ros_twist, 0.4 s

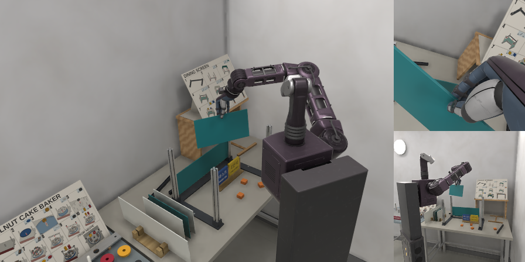R 475 81 488, -16 18 -97, 98 14 -14, 0, tips 13 34 104, 17 45 105, 2 44 104, -10 42 102, -24 40 92. Base. Camera -726 563 1157, 83 -26 -50, -33 -94 -7

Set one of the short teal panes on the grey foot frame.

twist: {linear: {x: 0.125, y: -0.143, z: -0.008}, angular: {x: -0.02, y: -0.15, z: -0.66}}
gripper: {position: 0.000}
thumb: {thumb_x: -0.002, thumb_y: -0.003, thumb_z: 0.000}
index: {index_x: 0.000, index_y: 0.000, index_z: 0.000}
middle: {middle_x: 0.003, middle_y: 0.000, middle_z: 0.000}
ring: {ring_x: 0.000, ring_y: 0.000, ring_z: 0.000}
little: {little_x: 0.002, little_y: 0.001, little_z: 0.000}
cmd_vel: {linear: {x: 0.000, y: 0.000}, angular: {z: 0.000}}
